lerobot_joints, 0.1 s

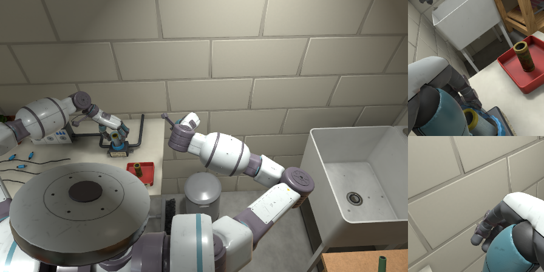R joints 81 49 -61 129 23 -92 130, 714 -132 249, 54 44 -72, 64 -77 1, 48, tips 21 23 153, 30 92 154, 6 92 154. L joints 111 46 -102 82 127 -60 -70, 762 189 111, 1 -1 -100, 4 100 0, 42, tips 21 -26 153, 30 -90 154, 5 -87 155. Torso joints 491. Base. Camera -195 -202 1205, 66 -3 -75, -4 -100 0
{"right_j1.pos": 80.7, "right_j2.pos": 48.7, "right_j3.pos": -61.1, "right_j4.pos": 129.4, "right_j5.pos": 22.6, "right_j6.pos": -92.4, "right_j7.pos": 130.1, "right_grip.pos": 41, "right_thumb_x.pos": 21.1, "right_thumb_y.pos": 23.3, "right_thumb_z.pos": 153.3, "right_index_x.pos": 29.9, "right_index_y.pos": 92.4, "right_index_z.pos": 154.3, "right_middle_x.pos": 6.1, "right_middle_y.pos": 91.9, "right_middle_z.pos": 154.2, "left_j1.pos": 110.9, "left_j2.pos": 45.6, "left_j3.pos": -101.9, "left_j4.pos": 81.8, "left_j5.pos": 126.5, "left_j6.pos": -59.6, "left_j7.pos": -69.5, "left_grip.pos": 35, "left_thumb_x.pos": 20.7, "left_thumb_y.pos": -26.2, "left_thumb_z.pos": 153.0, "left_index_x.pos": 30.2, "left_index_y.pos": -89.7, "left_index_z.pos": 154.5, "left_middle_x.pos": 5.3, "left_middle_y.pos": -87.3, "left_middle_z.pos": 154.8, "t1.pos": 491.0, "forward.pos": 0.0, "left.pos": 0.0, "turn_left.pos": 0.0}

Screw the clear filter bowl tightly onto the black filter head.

{"right_j1.pos": 80.8, "right_j2.pos": 48.9, "right_j3.pos": -60.9, "right_j4.pos": 129.5, "right_j5.pos": 22.8, "right_j6.pos": -92.3, "right_j7.pos": 130.1, "right_grip.pos": 40, "right_thumb_x.pos": 20.9, "right_thumb_y.pos": 23.4, "right_thumb_z.pos": 153.3, "right_index_x.pos": 29.9, "right_index_y.pos": 92.4, "right_index_z.pos": 154.2, "right_middle_x.pos": 6.2, "right_middle_y.pos": 91.4, "right_middle_z.pos": 154.2, "left_j1.pos": 109.7, "left_j2.pos": 38.8, "left_j3.pos": -99.9, "left_j4.pos": 71.5, "left_j5.pos": 130.0, "left_j6.pos": -78.6, "left_j7.pos": -92.9, "left_grip.pos": 23, "left_thumb_x.pos": 24.2, "left_thumb_y.pos": -62.7, "left_thumb_z.pos": 142.0, "left_index_x.pos": 28.9, "left_index_y.pos": -64.3, "left_index_z.pos": 147.4, "left_middle_x.pos": 6.3, "left_middle_y.pos": -73.7, "left_middle_z.pos": 150.4, "t1.pos": 490.0, "forward.pos": 0.0, "left.pos": 0.0, "turn_left.pos": 0.0}
